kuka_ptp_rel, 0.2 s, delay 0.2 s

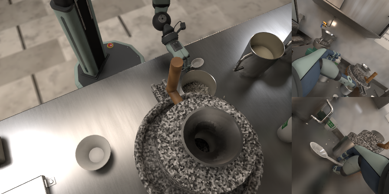R joints 100 -19 14 100 73 24 82, 518 -222 22, 37 -29 -88, 63 -62 47, 11, tips 12 23 104, 12 56 105, 5 36 63, -8 34 55. L joints 138 38 22 98 -41 -15 27, 556 74 417, -16 -98 -12, -99 16 0, 81, tips 13 10 103, 18 -89 104, 3 -89 105, -11 -90 102. Torso joints 754. Camera 535 -717 768, -15 40 -91, 94 33 -1

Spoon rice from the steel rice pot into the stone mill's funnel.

R: PTP_REL {A1 0.02, A2 3.27, A3 -0.30, A4 4.36, A5 0.10, A6 11.22, A7 1.27}
R: GRIP(9.7)
L: PTP_REL {A1 0.03, A2 0.01, A3 0.00, A4 -0.04, A5 0.01, A6 -0.04, A7 0.05}
